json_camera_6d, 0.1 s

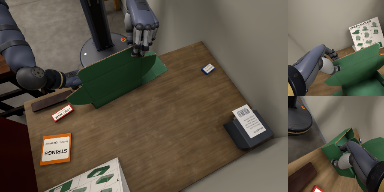R -246 -31 649, 13 53 84, 65 -69 33, 5, tips 17 34 124, 23 56 125, 6 52 124, -10 43 54, -22 42 51. L -31 -134 447, -18 74 65, -51 -63 58, 17, tips 15 -30 124, 23 -62 125, 6 -62 125, -10 -41 66, -22 -39 59. Base. Camera 631, 5 -39 -92
{"right": {"position": [-0.246, -0.031, 0.649], "rotation": [-0.751, -0.499, 0.432, 0.646, -0.689, 0.327], "gripper": 0.005, "thumb": [0.017, 0.034, 0.124], "index": [0.023, 0.056, 0.125], "middle": [0.006, 0.052, 0.124], "ring": [-0.010, 0.043, 0.054], "little": [-0.022, 0.042, 0.051]}, "left": {"position": [-0.031, -0.134, 0.447], "rotation": [-0.839, 0.229, -0.494, -0.514, -0.633, 0.579], "gripper": 0.017, "thumb": [0.015, -0.030, 0.124], "index": [0.023, -0.062, 0.125], "middle": [0.006, -0.062, 0.125], "ring": [-0.010, -0.041, 0.066], "little": [-0.022, -0.039, 0.059]}, "base": [0.000, 0.000, 0.000]}

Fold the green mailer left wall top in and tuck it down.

{"right": {"position": [-0.248, -0.029, 0.658], "rotation": [-0.753, -0.506, 0.421, 0.645, -0.692, 0.323], "gripper": 0.000, "thumb": [0.017, 0.052, 0.118], "index": [0.022, 0.050, 0.122], "middle": [0.005, 0.047, 0.122], "ring": [-0.010, 0.043, 0.057], "little": [-0.022, 0.042, 0.052]}, "left": {"position": [-0.030, -0.131, 0.448], "rotation": [-0.839, 0.230, -0.494, -0.514, -0.634, 0.578], "gripper": 0.010, "thumb": [0.015, -0.034, 0.124], "index": [0.023, -0.058, 0.125], "middle": [0.006, -0.058, 0.125], "ring": [-0.010, -0.041, 0.066], "little": [-0.021, -0.039, 0.060]}, "base": [0.000, 0.000, 0.000]}
